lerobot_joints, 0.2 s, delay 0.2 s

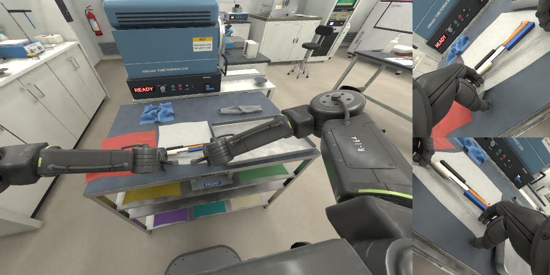R joints 95 35 -117 124 39 -72 104, 468 -86 12, 2 1 -100, 100 1 2, 40, tips 12 14 104, 18 66 105, 3 67 105, -10 64 102, -23 66 92. L joints 92 38 -114 122 39 -71 98, 478 94 12, 2 0 -100, -100 3 -2, 40, tips 12 -14 104, 17 -67 105, 3 -66 105, -11 -64 102, -23 -65 92. Torso joints 613. Base. Camera 131 -15 504, 68 -13 -72, -19 -98 0
{"right_j1.pos": 95.2, "right_j2.pos": 35.5, "right_j3.pos": -117.4, "right_j4.pos": 123.8, "right_j5.pos": 38.9, "right_j6.pos": -71.6, "right_j7.pos": 103.9, "right_grip.pos": 49, "right_thumb_x.pos": 12.2, "right_thumb_y.pos": 14.2, "right_thumb_z.pos": 104.1, "right_index_x.pos": 17.7, "right_index_y.pos": 66.2, "right_index_z.pos": 105.2, "right_middle_x.pos": 3.3, "right_middle_y.pos": 67.0, "right_middle_z.pos": 105.1, "right_ring_x.pos": -10.4, "right_ring_y.pos": 64.0, "right_ring_z.pos": 102.2, "right_little_x.pos": -23.1, "right_little_y.pos": 65.8, "right_little_z.pos": 91.8, "left_j1.pos": 92.2, "left_j2.pos": 38.3, "left_j3.pos": -113.7, "left_j4.pos": 122.3, "left_j5.pos": 38.6, "left_j6.pos": -70.6, "left_j7.pos": 97.8, "left_grip.pos": 50, "left_thumb_x.pos": 12.0, "left_thumb_y.pos": -13.7, "left_thumb_z.pos": 104.5, "left_index_x.pos": 17.3, "left_index_y.pos": -66.9, "left_index_z.pos": 105.4, "left_middle_x.pos": 2.9, "left_middle_y.pos": -66.4, "left_middle_z.pos": 105.4, "left_ring_x.pos": -10.8, "left_ring_y.pos": -63.6, "left_ring_z.pos": 102.3, "left_little_x.pos": -23.3, "left_little_y.pos": -65.0, "left_little_z.pos": 91.9, "t1.pos": 613.0, "forward.pos": 0.0, "left.pos": 0.0, "turn_left.pos": 0.0}

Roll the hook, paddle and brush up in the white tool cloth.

{"right_j1.pos": 94.8, "right_j2.pos": 35.3, "right_j3.pos": -117.6, "right_j4.pos": 123.0, "right_j5.pos": 38.2, "right_j6.pos": -71.2, "right_j7.pos": 103.8, "right_grip.pos": 20, "right_thumb_x.pos": 13.7, "right_thumb_y.pos": 29.7, "right_thumb_z.pos": 102.3, "right_index_x.pos": 17.7, "right_index_y.pos": 56.6, "right_index_z.pos": 104.0, "right_middle_x.pos": 3.4, "right_middle_y.pos": 60.7, "right_middle_z.pos": 103.8, "right_ring_x.pos": -10.4, "right_ring_y.pos": 58.6, "right_ring_z.pos": 102.2, "right_little_x.pos": -23.1, "right_little_y.pos": 60.5, "right_little_z.pos": 91.8, "left_j1.pos": 91.8, "left_j2.pos": 38.0, "left_j3.pos": -113.9, "left_j4.pos": 121.5, "left_j5.pos": 37.8, "left_j6.pos": -70.5, "left_j7.pos": 97.7, "left_grip.pos": 19, "left_thumb_x.pos": 13.4, "left_thumb_y.pos": -30.4, "left_thumb_z.pos": 101.8, "left_index_x.pos": 17.3, "left_index_y.pos": -57.6, "left_index_z.pos": 103.9, "left_middle_x.pos": 3.2, "left_middle_y.pos": -59.9, "left_middle_z.pos": 103.9, "left_ring_x.pos": -10.8, "left_ring_y.pos": -58.0, "left_ring_z.pos": 102.3, "left_little_x.pos": -23.1, "left_little_y.pos": -59.7, "left_little_z.pos": 91.9, "t1.pos": 612.7, "forward.pos": 0.0, "left.pos": -0.2, "turn_left.pos": 0.0}
